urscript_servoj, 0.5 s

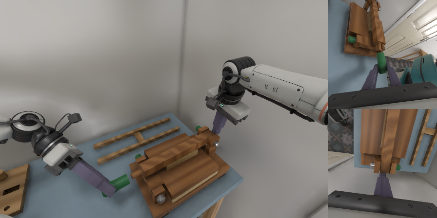R joints 100 -11 -107 39 -75 76 -99, 612 63 142, 19 7 -98, 51 84 16, 0. L joints 61 109 -86 126 -37 55 -32, 270 270 124, 10 -78 -61, -38 -60 70, 32. Torso joints 361. Base. Camera 148 41 529, 73 38 -56, 47 -89 0
servoj([1.7378, -0.1942, -1.8647, 0.6737, -1.3134, 1.3233, -1.7363]) # right
rq_move(255) # right
servoj([1.0625, 1.9071, -1.4923, 2.2017, -0.6404, 0.9649, -0.5646]) # left
rq_move(192) # left
set_torso([0.361])
set_base([0.000, 0.000, 0.0000])

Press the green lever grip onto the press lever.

servoj([1.7314, -0.2020, -1.8614, 0.6504, -1.3096, 1.3290, -1.7545]) # right
rq_move(254) # right
servoj([1.0594, 1.8693, -1.4718, 2.1913, -0.6525, 0.9520, -0.5293]) # left
rq_move(255) # left
set_base([0.000, 0.000, -0.0002])
